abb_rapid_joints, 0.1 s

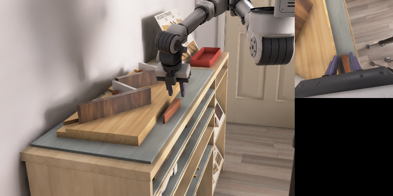R joints 69 111 -97 140 -91 95 160, 551 -99 65, 0 -45 -89, -100 0 0, 35. Torso joints 612. Base. Camera 227 1092 477, 33 -89 -33, -94 -33 -3
MoveAbsJ [68.7,110.7,-97.4,140.2,-91.2,94.8,160.0], vmax, fine, tool0;
g_MoveTo 35.0;
Set_torso [611.9];
Set_base [0.0,0.0,0.0];

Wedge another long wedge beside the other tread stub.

MoveAbsJ [68.1,109.9,-99.3,140.2,-92.8,94.2,160.6], vmax, fine, tool0;
